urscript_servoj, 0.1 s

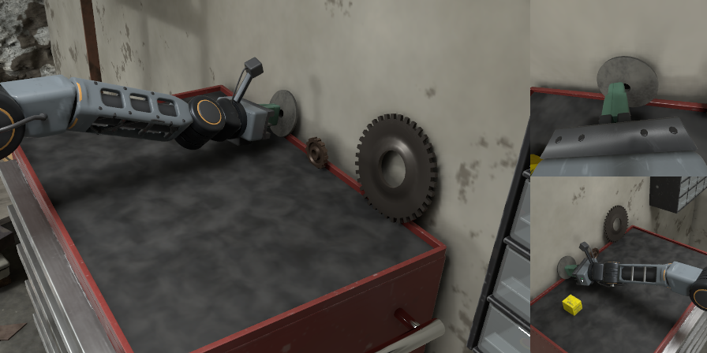R joints -4 70 42 128 13 48, 866 96 41, 94 25 -24, 26 -96 0, 0. Torso joints 502. Camera 306 -772 525, 46 72 -52, 85 -52 2
servoj([-0.0763, 1.2212, 0.7397, 2.2413, 0.2348, 0.8378])
rq_move(255)
set_torso([0.502])

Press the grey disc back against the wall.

servoj([-0.0753, 1.1565, 0.8541, 2.3819, 0.2691, 0.6924])
rq_move(146)
